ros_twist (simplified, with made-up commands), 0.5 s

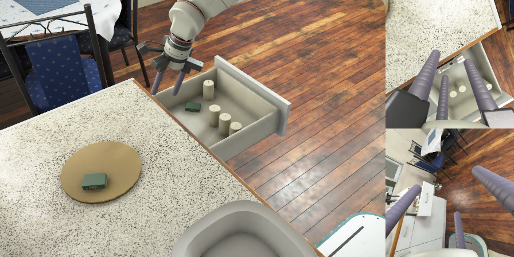R 529 -432 338, 80 40 -45, 46 -89 3, 116. L 676 499 239, 26 24 -94, 93 -31 18, 58. Camera -30 900 826, 60 -42 -68, -59 -81 -2

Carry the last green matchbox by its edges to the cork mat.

right_twist: {linear: {x: 0.000, y: 0.000, z: 0.000}, angular: {x: 0.00, y: 0.00, z: 0.00}}
right_gripper: {position: 0.116}
left_twist: {linear: {x: 0.094, y: -0.180, z: -0.106}, angular: {x: 0.00, y: 0.00, z: -0.01}}
left_gripper: {position: 0.058}
